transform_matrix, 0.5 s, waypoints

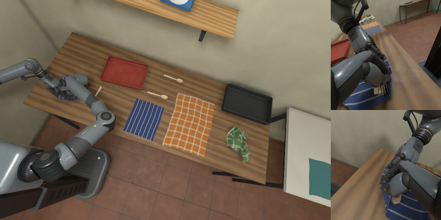R 478 46 44, -37 2 -93, 9 100 -1, 0, tips 17 40 122, 24 54 123, 6 52 123, -14 43 56. L 483 143 43, -37 2 -93, 1 100 1, 0, tips 17 -40 122, 24 -52 124, 6 -51 123, -14 -43 57. Base. Camera 168 -585 1146, 35 -2 -94, 24 -96 11
right matrix: -0.927 0.089 -0.365 0.478 0.087 0.996 0.022 0.046 0.366 -0.011 -0.931 0.044; gripper: 0.000; thumb: 0.017 0.040 0.122; index: 0.024 0.054 0.123; middle: 0.006 0.052 0.123; ring: -0.014 0.043 0.056
left matrix: -0.928 0.010 -0.373 0.483 0.004 1.000 0.015 0.143 0.373 0.012 -0.928 0.043; gripper: 0.000; thumb: 0.017 -0.040 0.122; index: 0.024 -0.052 0.124; middle: 0.006 -0.051 0.123; ring: -0.014 -0.043 0.057
base: 0.000 0.000 0.000

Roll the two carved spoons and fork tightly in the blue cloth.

right matrix: -0.827 0.073 -0.557 0.492 0.072 0.997 0.024 0.045 0.557 -0.020 -0.830 0.045; thumb: 0.018 0.049 0.118; index: 0.024 0.049 0.121; middle: 0.006 0.049 0.121; ring: -0.013 0.043 0.056
left matrix: -0.825 0.025 -0.564 0.496 0.013 1.000 0.025 0.144 0.564 0.014 -0.825 0.043; thumb: 0.019 -0.051 0.118; index: 0.024 -0.047 0.121; middle: 0.006 -0.046 0.121; ring: -0.013 -0.043 0.056
